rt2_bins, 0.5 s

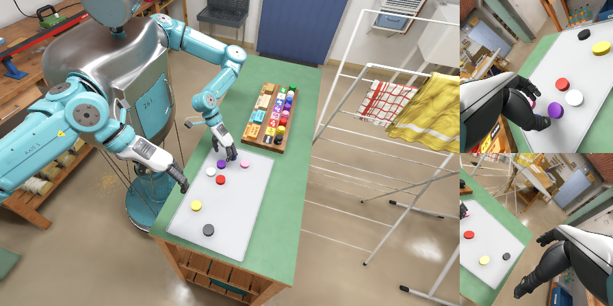R 368 -331 307, 0 0 -100, 100 0 0, 96, tips 15 -12 123, 21 106 124, 4 106 125. L 423 -30 75, 0 1 -100, -93 36 0, 49, tips 15 -15 124, 24 -79 125, 6 -78 126. Base. Camera 602 -576 797, -17 60 -78, 95 32 4

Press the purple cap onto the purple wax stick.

0 128 128 128 128 128 128 0 128 128 128 128 128 128 128 128 128 127 124 115 127 127 125 125 128 128 128 128 128 128 128 128 128 128 128 128
